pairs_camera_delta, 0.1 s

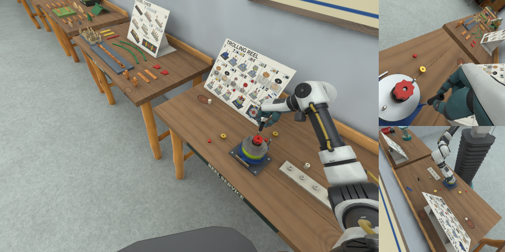R 299 -11 733, -2 64 77, -82 -45 35, 2, tips 15 35 124, 16 59 126, 6 45 62, -10 43 56, -22 42 51. Base. Camera 1555, 0 -65 -76

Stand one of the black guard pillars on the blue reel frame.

position x=+1 y=+2 z=+3 rotation rx=+1.0 ry=-1.2 rz=+1.0 grip=-2 thumb thumb_x=+1 thumb_y=+11 thumb_z=-3 index index_x=+2 index_y=-11 index_z=-4 middle middle_x=+0 middle_y=+0 middle_z=+0 ring ring_x=+0 ring_y=+0 ring_z=+0 little little_x=+1 little_y=-1 little_z=+1 | base forward=+0 left=+0 turn_left=+0.0
